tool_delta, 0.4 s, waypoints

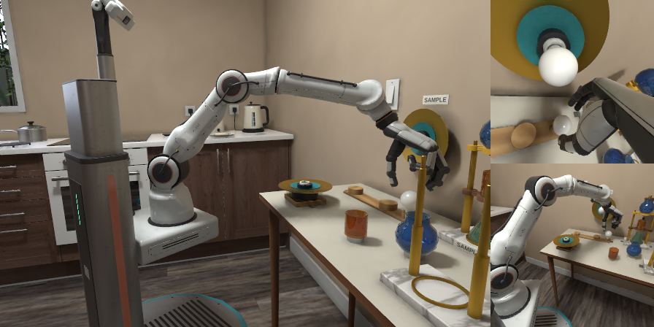R 503 244 890, 0 100 0, 92 0 -39, 75, tips 21 19 176, 34 115 178, 9 114 177, -14 57 94, -30 55 84. Base. Camera 366, -1 19 98, 100 3 0

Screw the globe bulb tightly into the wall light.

R499500537500500500499t500501500i500498500m500500501r500500500l500500500 B500500500
